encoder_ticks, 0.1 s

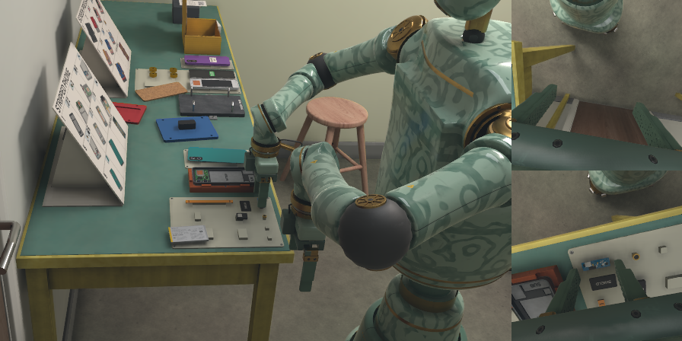R joints 43 52 -64 118 90 -108 91, 362 -239 30, 0 -1 -100, -4 100 -1, 50. L joints 92 37 -106 127 103 -93 121, 335 126 118, 0 1 -100, 0 100 1, 110. Torso joints 367. Base. Camera 581 1031 859, -14 -85 -51, -99 10 9
2537,2642,1322,3393,3067,824,3085,50,3090,2464,837,3497,3225,994,3420,110,367,0,0,2048

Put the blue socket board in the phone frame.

2532,2640,1322,3387,3058,830,3078,50,3090,2464,837,3497,3225,994,3420,110,367,0,0,2048
